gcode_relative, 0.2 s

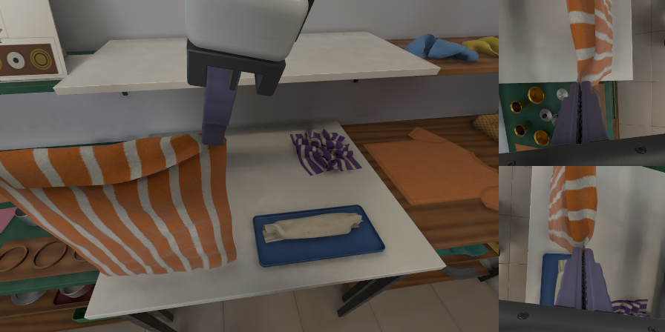R 355 -8 1224, 30 19 -93, 95 -10 29, 2. L 363 276 1218, 29 -17 -94, -96 -2 -29, 2. Base. Head -10 45. Camera 150 -14 1367, 70 -12 -71, -17 -99 0

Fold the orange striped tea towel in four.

T1 G91 G1 X12.7 Y-0.4 Z-12.0 A0.1 B-0.7 C0.0 S0.0
T2 G91 G1 X10.8 Y0.6 Z-14.8 A0.4 B-0.7 C0.2 S0.0
